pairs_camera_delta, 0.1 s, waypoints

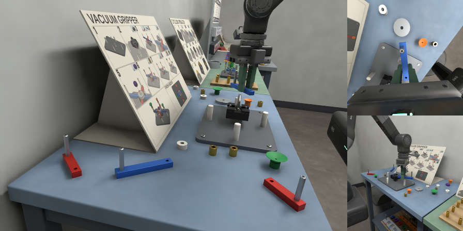R 211 -83 723, -5 93 36, 95 -8 32, 15. Camera 257, 5 -93 -36

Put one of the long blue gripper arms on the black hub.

position x=-21 y=+10 z=-35 rotation rx=-1.1 ry=+19.5 rz=+8.1 grip=-6
